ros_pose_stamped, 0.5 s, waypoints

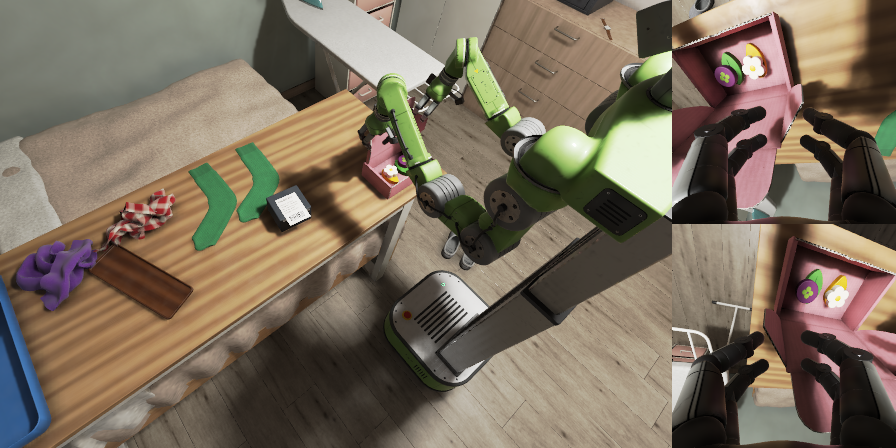R 576 -133 220, 22 16 -96, -28 96 9, 40, tips 18 -29 147, 18 27 146, -18 28 147, -18 -27 146. L 575 99 219, 23 -15 -96, 27 96 -9, 40, tips 19 28 147, 18 -28 147, -18 -28 147, -18 28 147. Base. Camera 9 772 1057, 39 -36 -85, -62 -78 5
right_pose: {position: {x: 0.5761, y: -0.1334, z: 0.2196}, orientation: {x: -0.135, y: 0.982, z: 0.062, w: 0.120}}
right_gripper: {position: 0.0401}
right_thumb: {thumb_x: 0.0185, thumb_y: -0.0293, thumb_z: 0.1467}
right_index: {index_x: 0.0184, index_y: 0.0268, index_z: 0.1465}
right_middle: {middle_x: -0.0184, middle_y: 0.0281, middle_z: 0.1467}
right_ring: {ring_x: -0.0184, ring_y: -0.0269, ring_z: 0.1464}
left_pose: {position: {x: 0.5745, y: 0.0985, z: 0.2194}, orientation: {x: 0.131, y: 0.982, z: -0.062, w: 0.123}}
left_gripper: {position: 0.0402}
left_thumb: {thumb_x: 0.0186, thumb_y: 0.0281, thumb_z: 0.1466}
left_index: {index_x: 0.0184, index_y: -0.0281, index_z: 0.1468}
left_middle: {middle_x: -0.0184, middle_y: -0.0282, middle_z: 0.1467}
left_ring: {ring_x: -0.0184, ring_y: 0.0280, ring_z: 0.1468}
base: {forward: 0.0000, left: 0.0000, turn_left: 0.000}

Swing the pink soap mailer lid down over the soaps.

right_pose: {position: {x: 0.5775, y: -0.1692, z: 0.2453}, orientation: {x: 0.073, y: 0.987, z: 0.121, w: 0.074}}
right_gripper: {position: 0.0397}
right_thumb: {thumb_x: 0.0185, thumb_y: -0.0290, thumb_z: 0.1468}
right_index: {index_x: 0.0184, index_y: 0.0279, index_z: 0.1463}
right_middle: {middle_x: -0.0184, middle_y: 0.0283, middle_z: 0.1466}
right_ring: {ring_x: -0.0184, ring_y: -0.0276, ring_z: 0.1465}
left_pose: {position: {x: 0.5755, y: 0.1345, z: 0.2441}, orientation: {x: -0.076, y: 0.987, z: -0.123, w: 0.073}}
left_gripper: {position: 0.0401}
left_thumb: {thumb_x: 0.0186, thumb_y: 0.0282, thumb_z: 0.1467}
left_index: {index_x: 0.0184, index_y: -0.0282, index_z: 0.1467}
left_middle: {middle_x: -0.0184, middle_y: -0.0283, middle_z: 0.1462}
left_ring: {ring_x: -0.0184, ring_y: 0.0283, ring_z: 0.1468}
base: {forward: 0.0000, left: -0.0002, turn_left: 0.000}
